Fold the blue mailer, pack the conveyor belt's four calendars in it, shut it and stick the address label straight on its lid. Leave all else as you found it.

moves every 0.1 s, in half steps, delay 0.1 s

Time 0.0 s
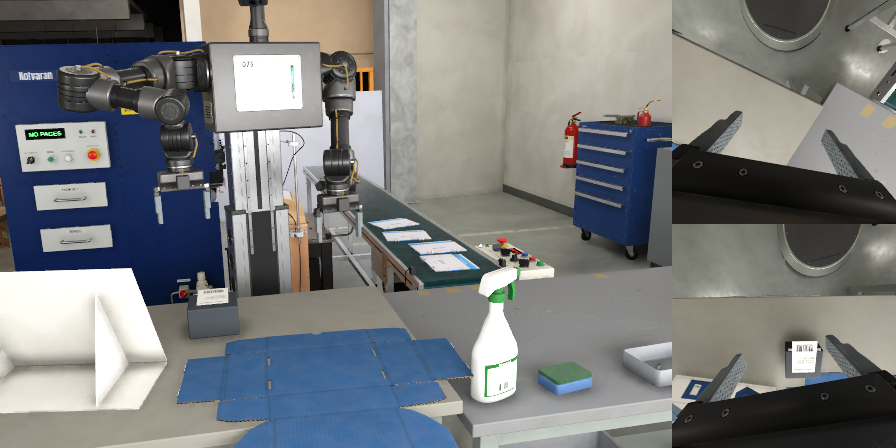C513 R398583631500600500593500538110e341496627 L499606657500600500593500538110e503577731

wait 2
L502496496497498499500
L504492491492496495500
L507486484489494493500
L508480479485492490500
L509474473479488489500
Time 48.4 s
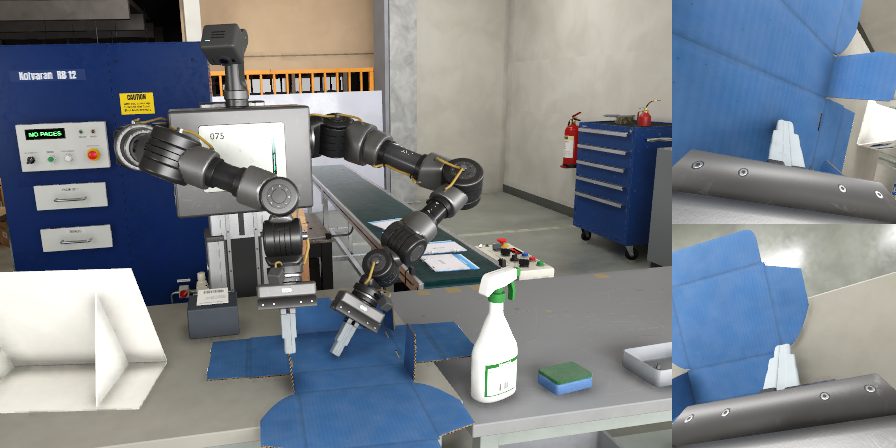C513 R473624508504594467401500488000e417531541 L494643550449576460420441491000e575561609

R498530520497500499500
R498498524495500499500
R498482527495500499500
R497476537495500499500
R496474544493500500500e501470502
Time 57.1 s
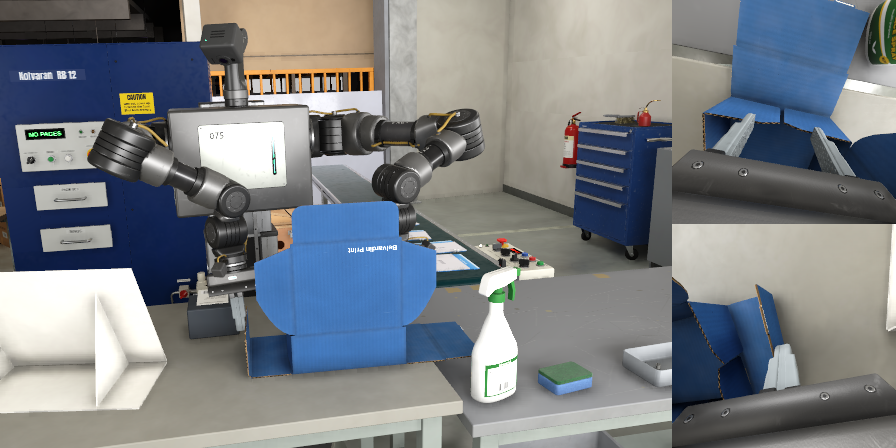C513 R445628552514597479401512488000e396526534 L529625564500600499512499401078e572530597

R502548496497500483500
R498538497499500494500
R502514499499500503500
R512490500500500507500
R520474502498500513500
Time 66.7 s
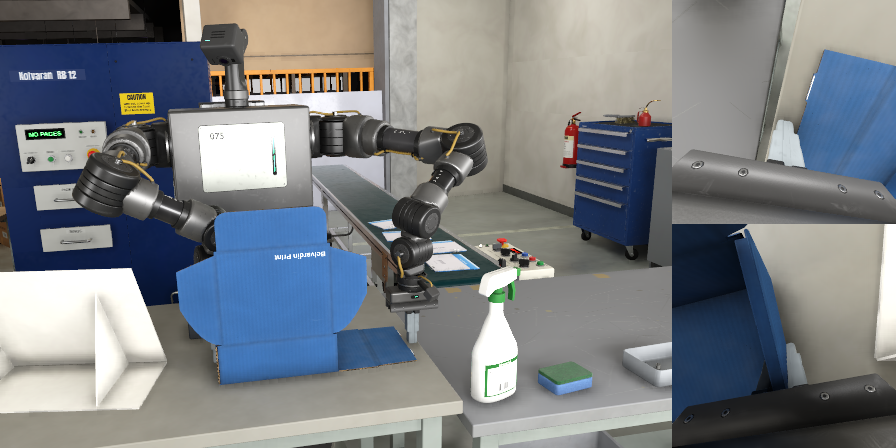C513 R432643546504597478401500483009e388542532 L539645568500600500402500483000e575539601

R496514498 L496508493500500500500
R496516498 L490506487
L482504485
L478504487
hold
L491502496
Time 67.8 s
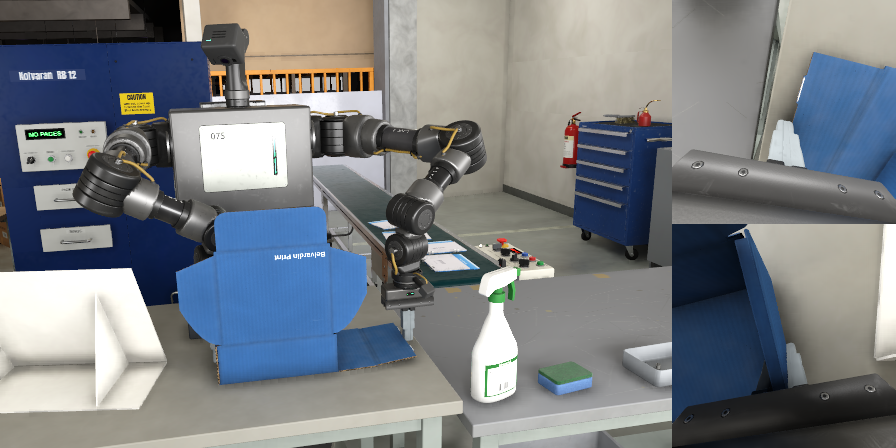C513 R432643546504597478401500483009e387542532 L536641566501600500402501483000e572536598

L464446491
L457454491
L453460489499500503500
L455472487491500501500
L456486485484500500500
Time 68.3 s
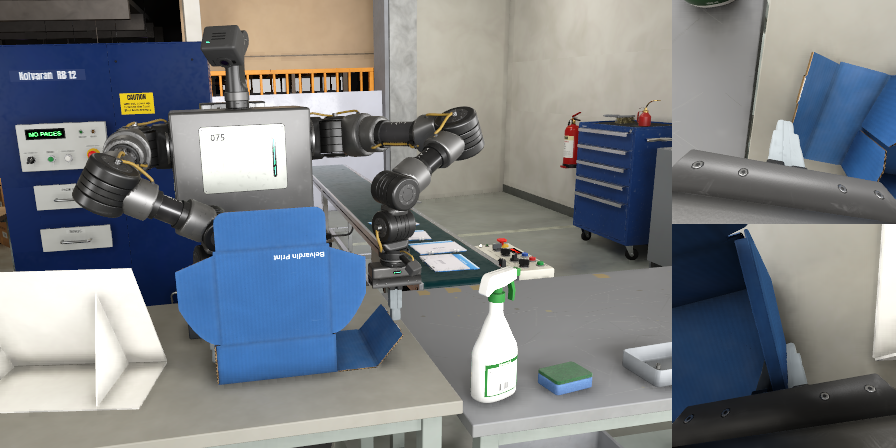C513 R432643546504597478401500483009e387543532 L528628565501600500401501483000e570528595

L459500483480500498500
L462508483478500499500
L462508483477498512500
L463510485477498523500
L475526489480498529500
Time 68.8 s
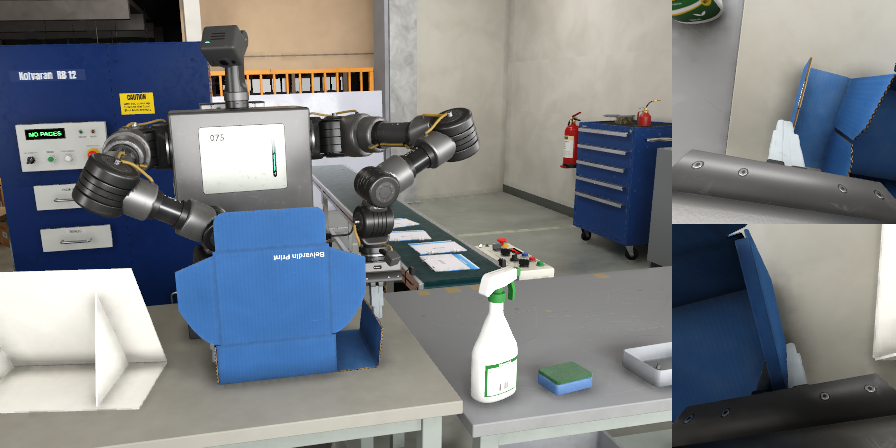C513 R432643546504597478401500483009e387542532 L518627561500598482401497483000e568530593

L489542493485498525500
L500546496e525546537
L503538498e508526514
L499514498501502497500e494506494
L492494498500500493500e484488477
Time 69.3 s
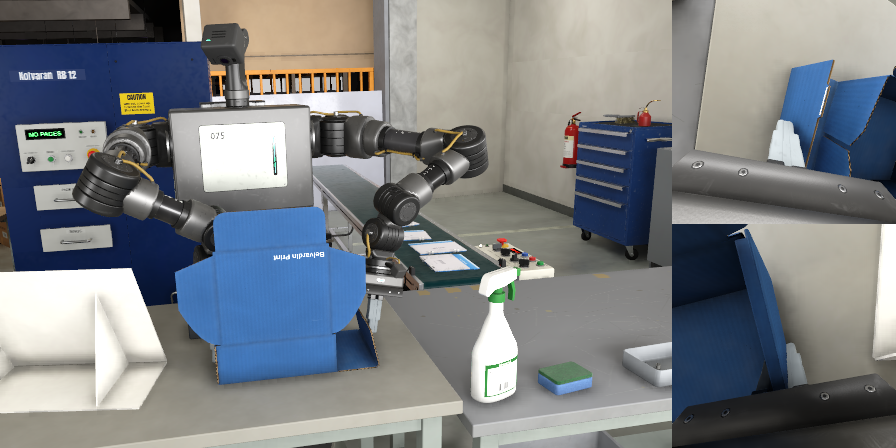C513 R432643546504597477401500483009e387542532 L515635560484595471404479483000e576540602

L484476496502500487500e470474458
L476468496504500484500e455464441
L468464494505500481500
L464464491505500481500
L457466491502500485500
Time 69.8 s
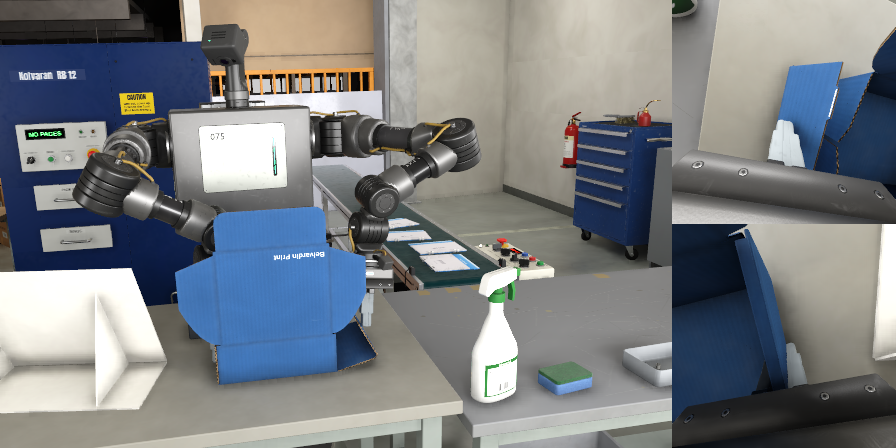C513 R432643546504597477401500483009e387542532 L511630559496596473402491483000e566534591

L453470491502500487500
L450478491
L447484490
L446492488
L451496488
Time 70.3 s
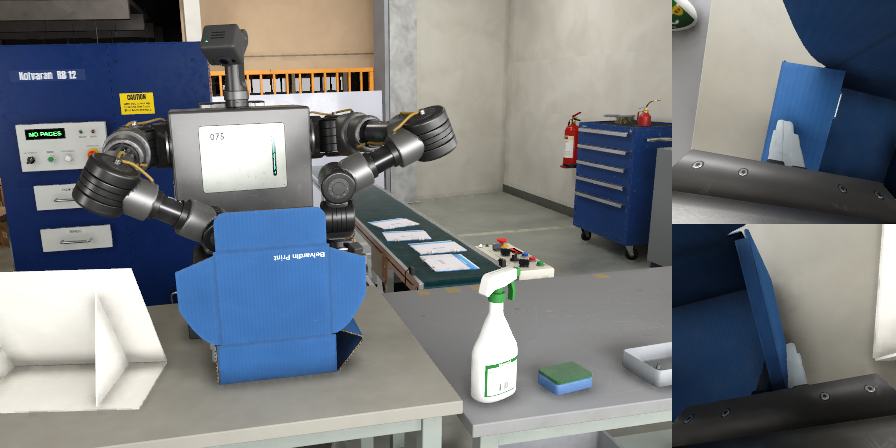C513 R432643546504597477401500483009e387542532 L499622557504597474401500483000e549526578

L467496492
L485496495500500500540
L498500497500500500540
L501502497500500500540
L501502497500500500540
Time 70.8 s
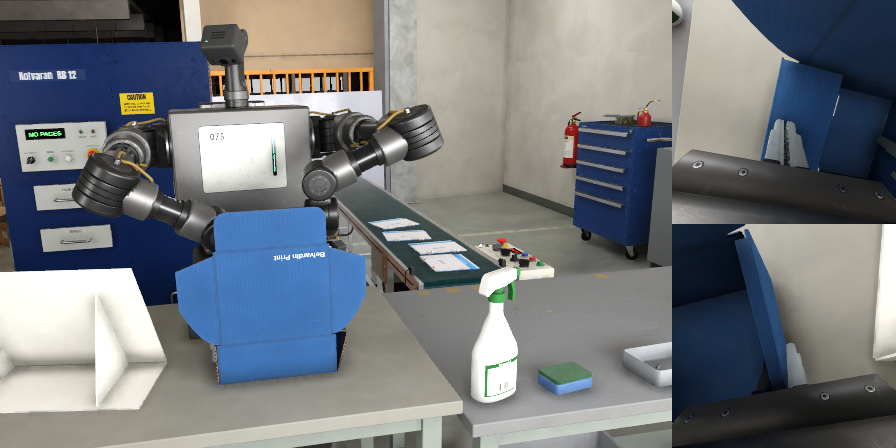C513 R432643546504597477401500483009e387542532 L492621556504597474401500483010e542526574

L501502497500500500540
L502502499500500500539
hold
hold
L501504497
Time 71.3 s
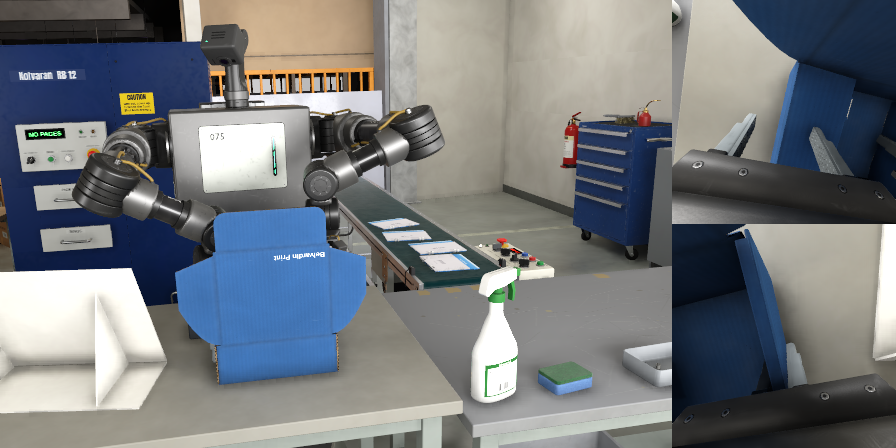C513 R432643546504597477401500483009e387542532 L492621556504597474401499483078e543526574

L501516497
L501526497502500499470
L493522497
L484512496
L480506494499500498500e470496485
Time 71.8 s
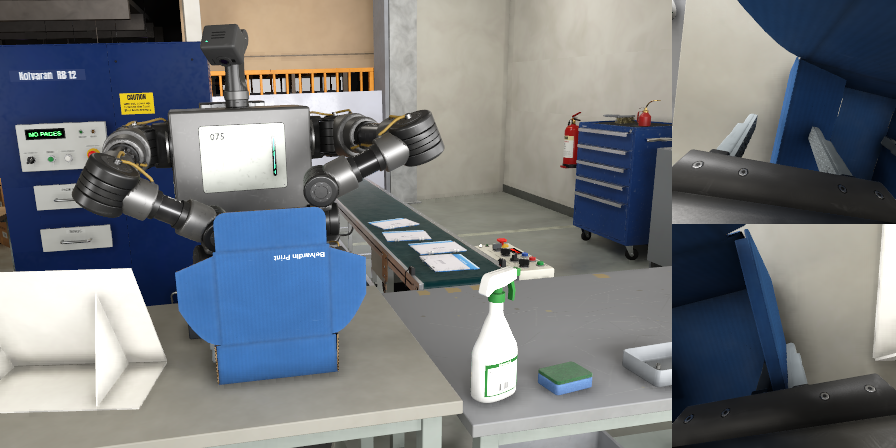C513 R432643546504597477401500483009e387542532 L491625556504597475401499483065e542529573

L481504495e470498485
L488502496e483502491
Le493500497
hold
hold
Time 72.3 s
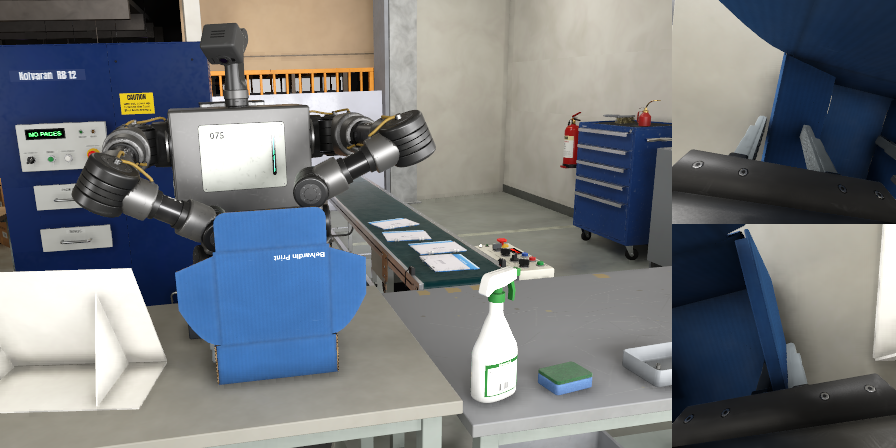C513 R432643546504597477401500483009e387542532 L487625555504597474401500483048e537528571

L500514496
L499526494
L500538496
L501544497
L502546499
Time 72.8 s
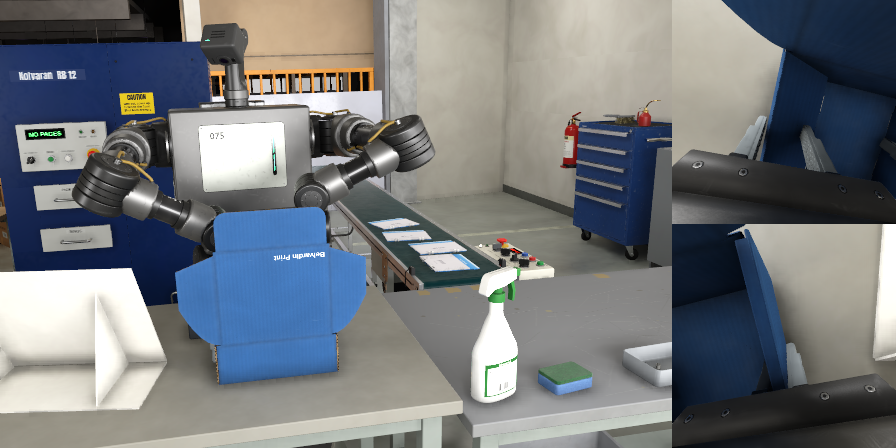C513 R432643546504597477401500483009e387542532 L487630555504597474401500483048e537534571

L503544501
L507536500500502500500
L513526499
L520520502
L523514503
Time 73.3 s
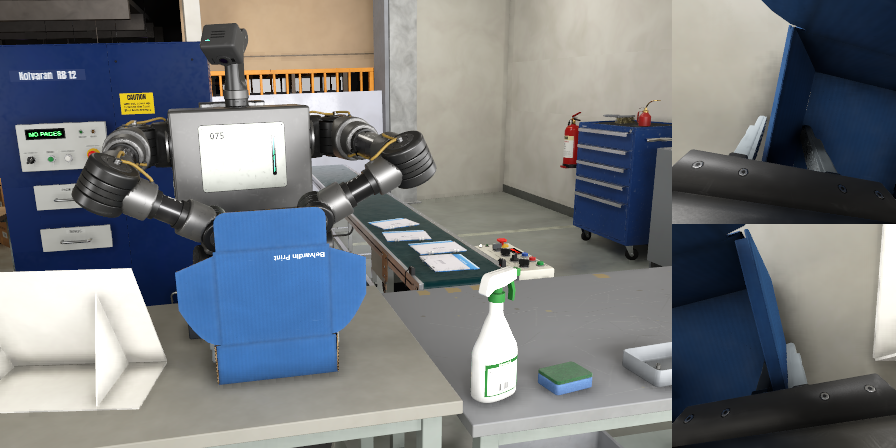C513 R432643546504597477401500483009e387542532 L488639555504597474401500484048e538540572

L517508501
hold
hold
L504502500501500497460
hold
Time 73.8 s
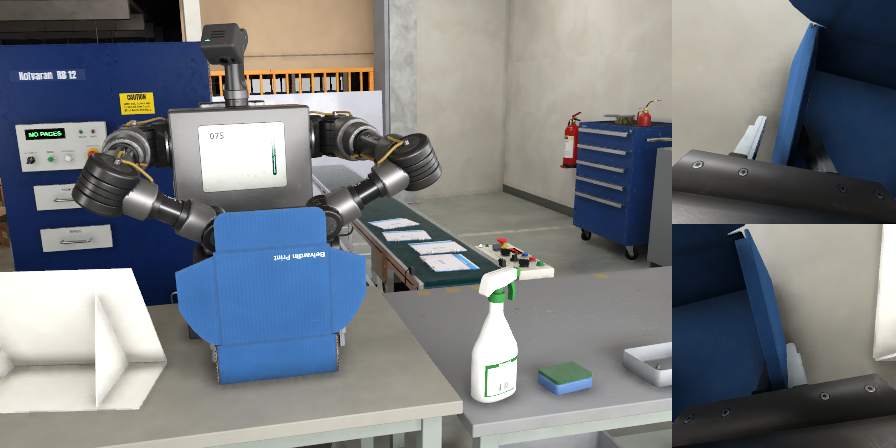C513 R432643546504597477401500483009e387542532 L491641555503597474401499484049e541542573

hold
hold
hold
hold
L503500498500500500500
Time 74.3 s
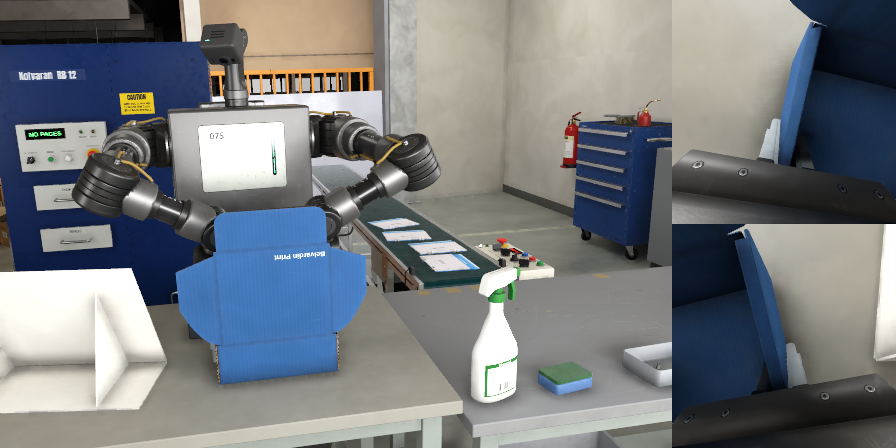C513 R432643546504597477402500482009e387542532 L491641555504597475401500484011e541542573

L503502498
L505504497500500500497
hold
L503506498
L503514498
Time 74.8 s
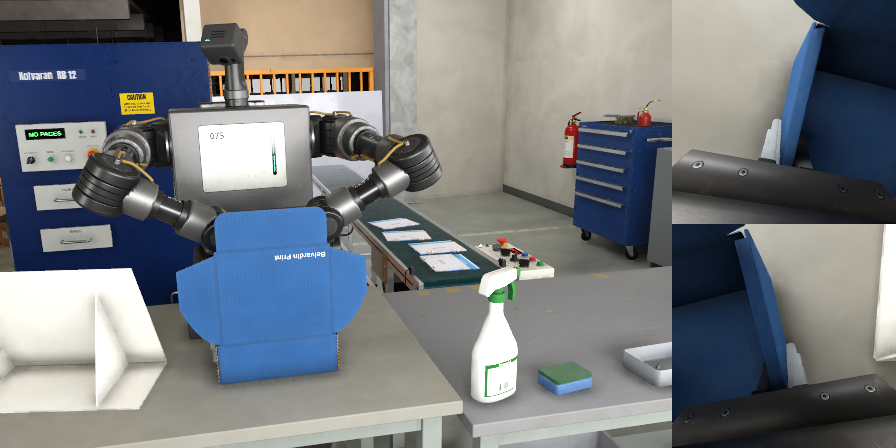C513 R432643546504597477402500482009e387542532 L492641556504597475401500484009e541542574

L503522498
L503532498
L503540498
L503542498
L502542496
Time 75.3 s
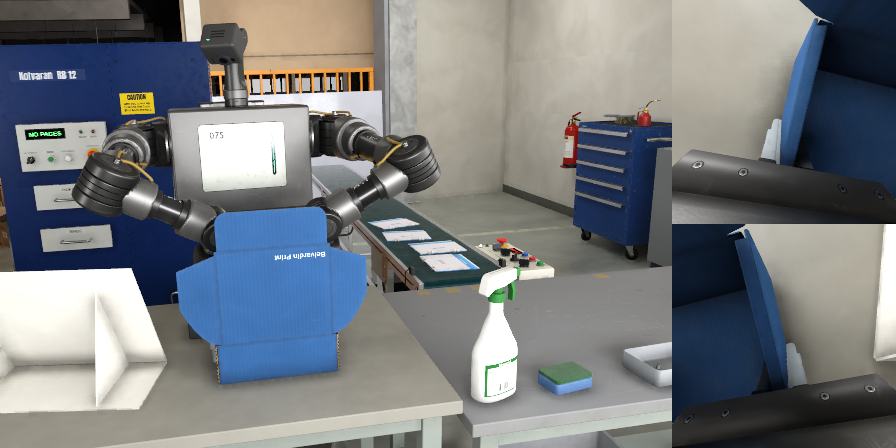C513 R432643546504597477402500482009e387542532 L492642556505597475401500483009e541543574

L502540496
R500516496 L504538495
L501528495
L501516495
L500514493
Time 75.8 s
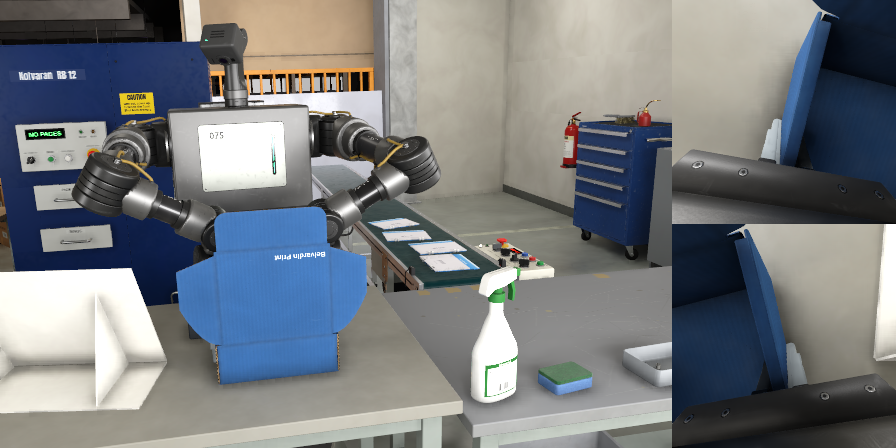C513 R432643546504597477402500483009e387543532 L492643556504597477401500483009e541544574

hold
hold
L501506495495502499525
L500502496
L500500496
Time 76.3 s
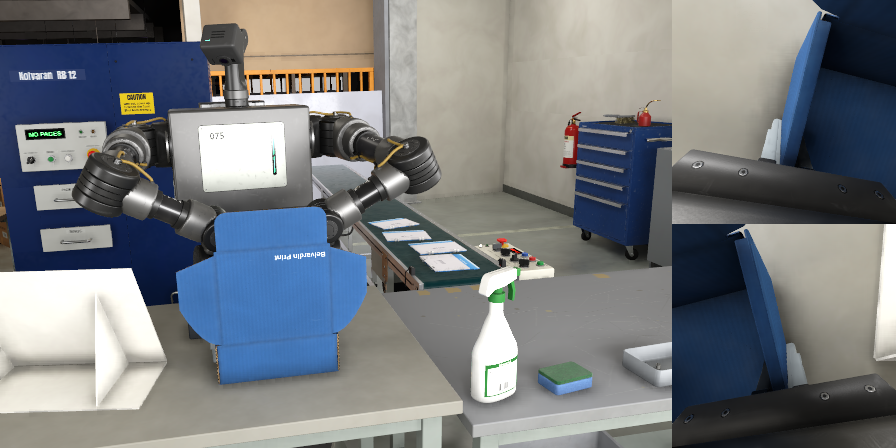C513 R432643546504597477402500483009e387542532 L492643556504597477401500483009e541544574

L500494496
L501478497e495476496
L499452498497500499500
L497416507
L499388517500500500506
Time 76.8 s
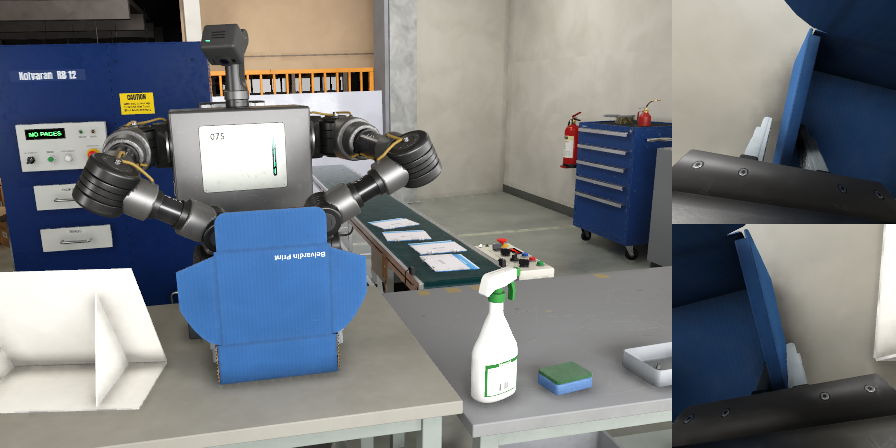C513 R432643546504597477402500483009e387542532 L492637556504597475401500483034e541538573

R500510496 L507378524499496498500e502388508
R503504498 L517380525497490495500e487364513
R532504506493498500500 L533394524493472488500e458360511
R567502518493496500500 L551406526488454479500e425360511
R584504526495496499500 L563414527485444476500e405362518
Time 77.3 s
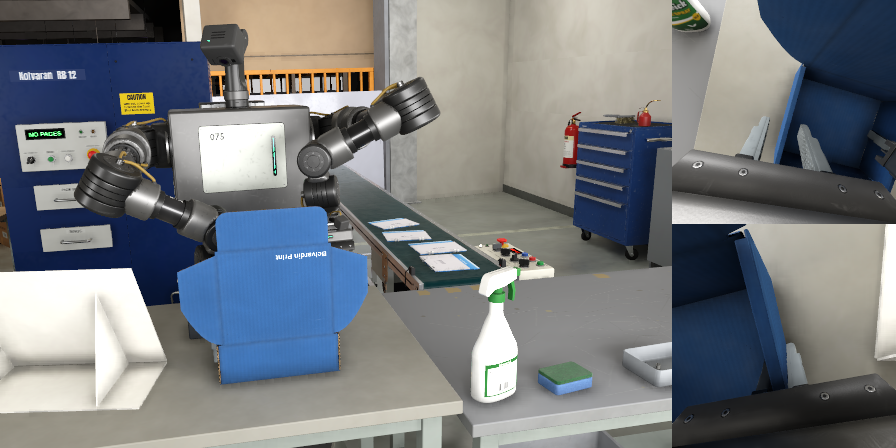C513 R434643547504597477402500482009e390542532 L495607562510595472403503474040e538508575

R582504535495496499500 L571418529484442474500e411378526
R572504545493494497500 L573418528484442474500e427402535
R561504559493494497500 L574418530484442474500e433408543
R545504571495496499500 L572418534484442474500e436414548
R531504582495496499500 L572414534484442474500e448426550
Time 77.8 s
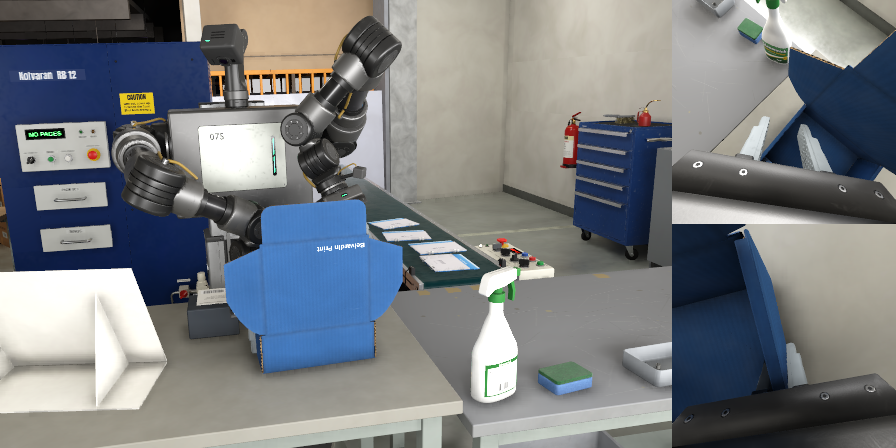C513 R453643558506597477403500476009e410544539 L513585569545585473431513429040e518477583

R521504585495494499500 L570416535484442474500e470442546
R516504581495494499525e576502548 L571416536484440474500e480452545
R509506550e554496535 L568418536483442475500e484458543
Re528496518 L568416536483442475500e470454546
R503502498 L565416538484442474500e469460545
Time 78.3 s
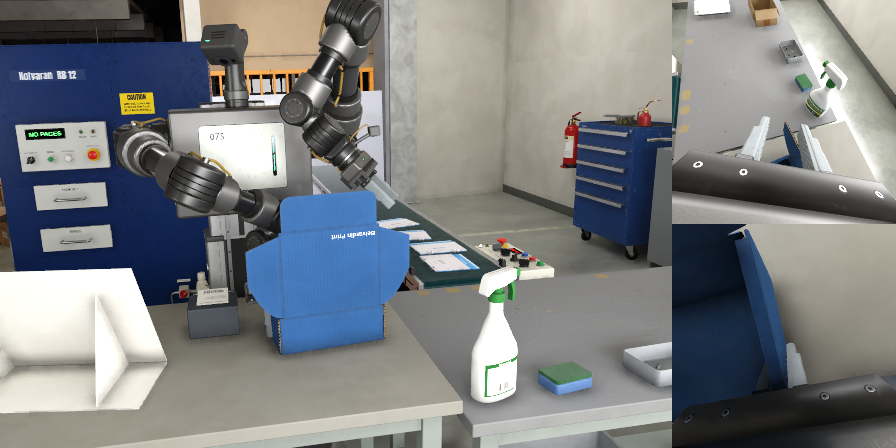C513 R458643577507597477404500472009e427545548 L534560580574568495485509402040e508459599

R504496495495502499500 L557420533485446476500e483472534
R504476495 L536450520491466485500
R504452500e519444507 L515484510
R501418506e520404509 Le498502497
R493392511500500500506e515378514
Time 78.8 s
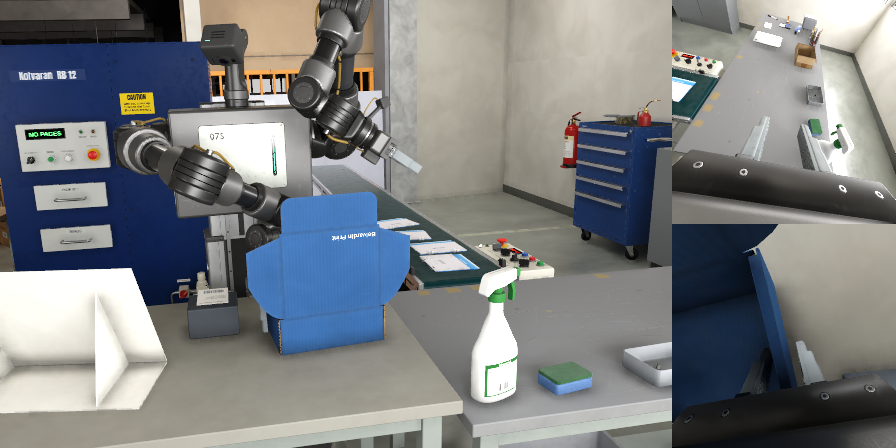C513 R459637577507597475404500473034e429539549 L544547585581558513517500401040e506455604

R479382504500500500500e495364510
R463388490e472362508
R442406465497502499500e439386488
R424424443497502499500e407414470
R415436432497502499500e386438459
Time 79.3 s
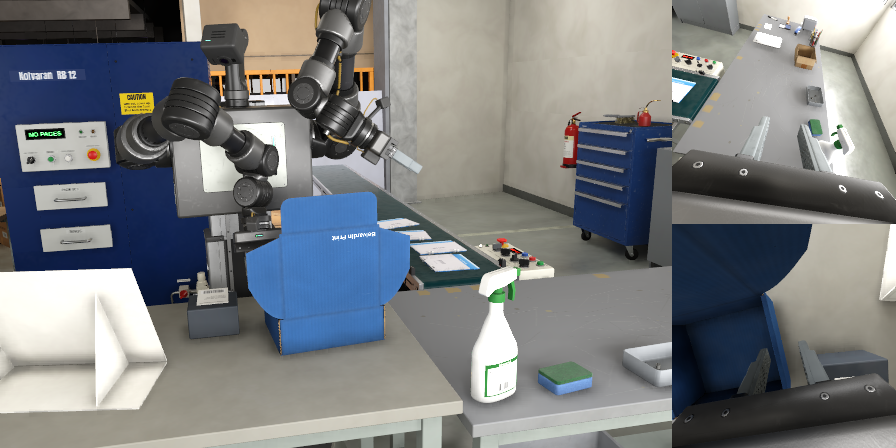C513 R452609575508596473404500473040e425506550 L544547586581557513516500401040e506455604

R413440429496500500500e379432470
R415444430496500500500e377428486 L499500498
R414442431496502500500e360438489
R415442432497502499500e346456493
R414444431497500499500
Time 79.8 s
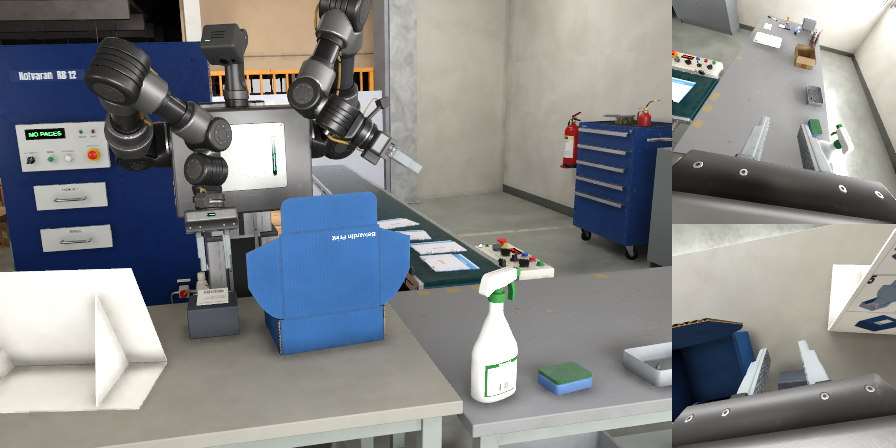C513 R429593556508595470403500474040e391488543 L544547585581557513516500401040e506455604

R414444428496500500500
R420448434496502500500
R451468462497502499500
R484488489
R502498499
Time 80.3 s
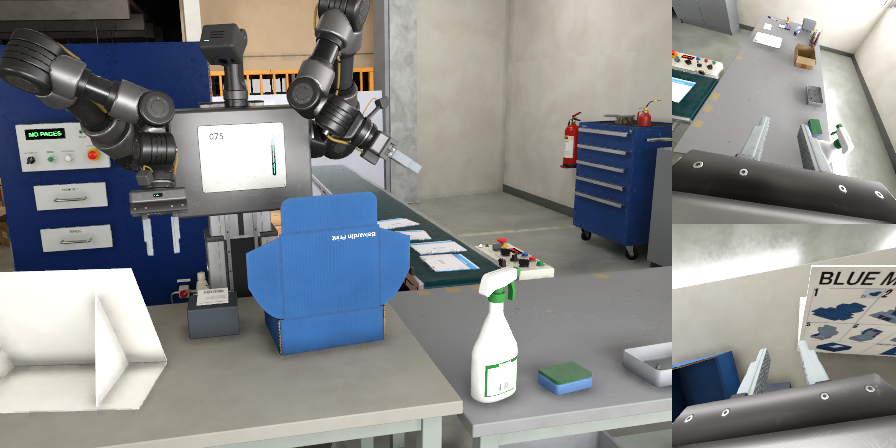C513 R408580540509594467403501475040e352484547 L543547585581557513516500401040e506455604

hold
hold
hold
L497498502
R498500504 L497496502
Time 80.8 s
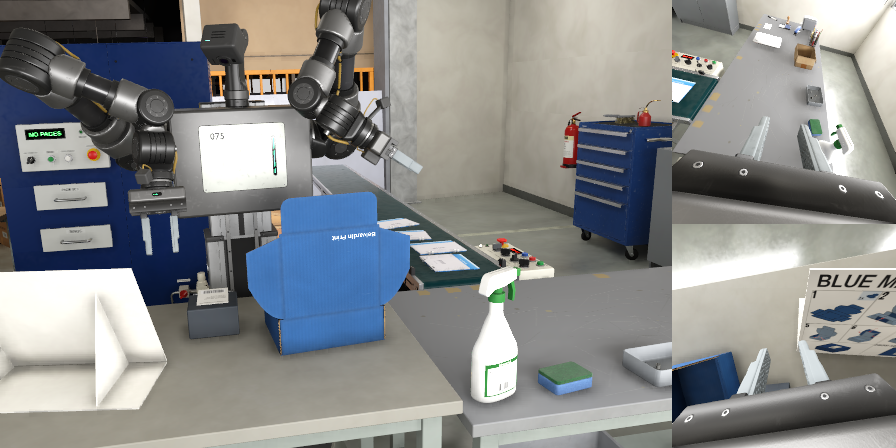C513 R408579540509594467403500475040e353484547 L544547585581557513516500401040e506455604

hold
hold
R500498500
hold
hold
B495500505
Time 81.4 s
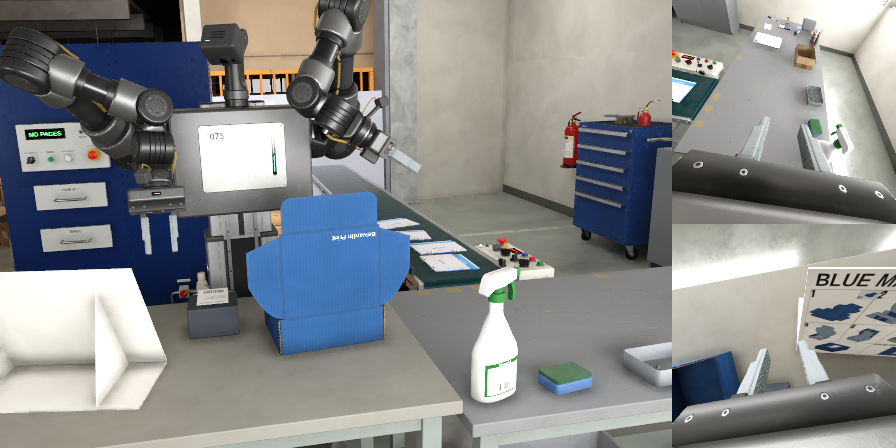C513 R408579540509594467403500475040e353484547 L543546585581557513516500401040e506455604

B487500513
B478500523
L500498512 B468499533
R502496508 B460498542
B453498548
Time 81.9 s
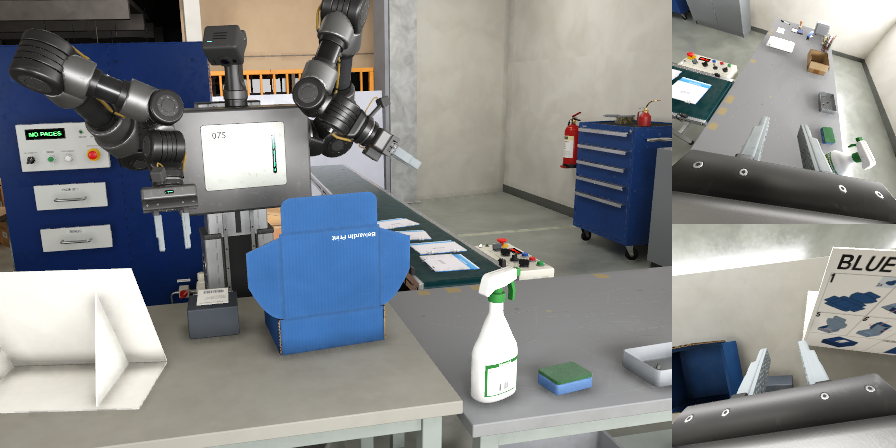C513 R415580549511594468405500467040e357484551 L546547605580557520524500403040e507455617

B446497553
B440497560
L498498504 B436496564
R498498504 B433496567
R500500500 B430495570
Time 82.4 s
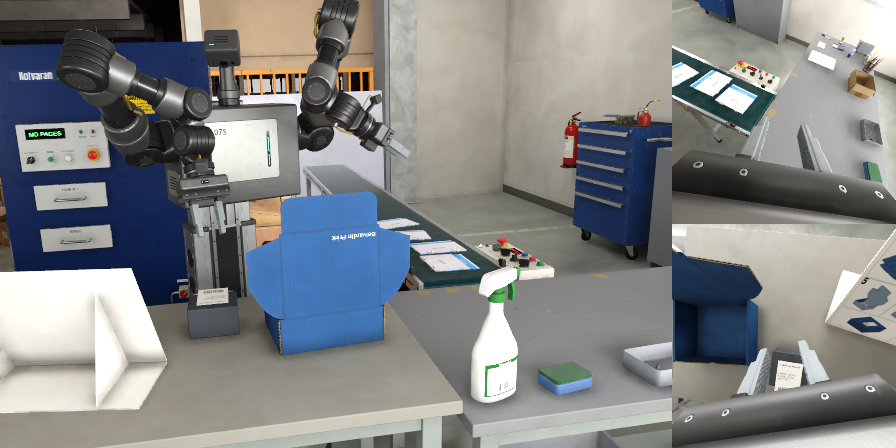C513 R428579578518594471415500447040e372483565 L544547661573557537545500411040e504455662

B431496569
B431496568
L498498497 B432496568
B437496565
B442496558
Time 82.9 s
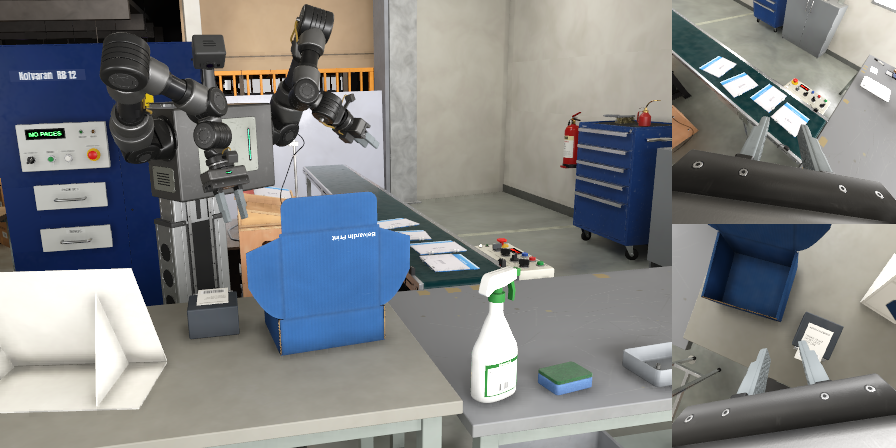C513 R435579614525594477432500427040e384484588 L525546725561557555567500425040e486455716

B448497551
B455498544
B463498536
R500502496 L501500495 B471499529
B479499520
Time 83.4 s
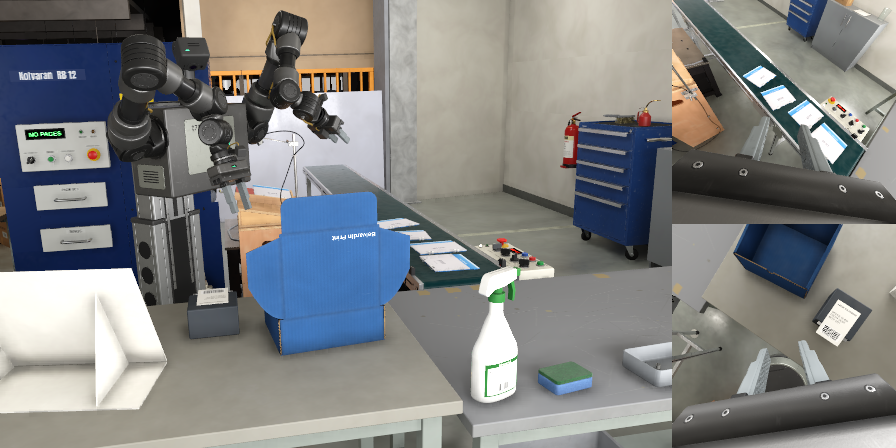C513 R435579639529594481445500416040e390483605 L504546764551557564579500438040e465455750

L502502496 B489499510
L503502493 B499499506
B510499510
B521500522
B530500535
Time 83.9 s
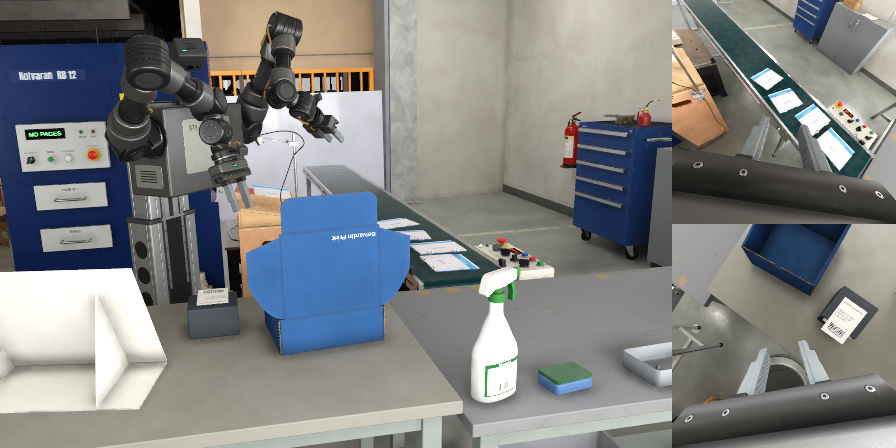C513 R436579642530594482448500414040e391484608 L501546769549557566581500441040e461455756

L508504505 B539501545
B548502553
B555503560
R504502500 B561504565
B565504568
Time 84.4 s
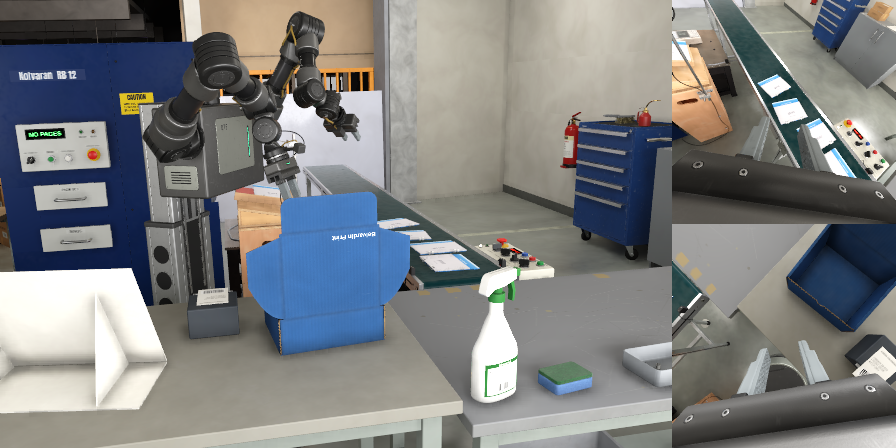C513 R476579645532594488465500406040e433484603 L517546781536557574590500456040e478455760

B568505570
B569505572
B567505568
R498498504 B564505565
B561504562
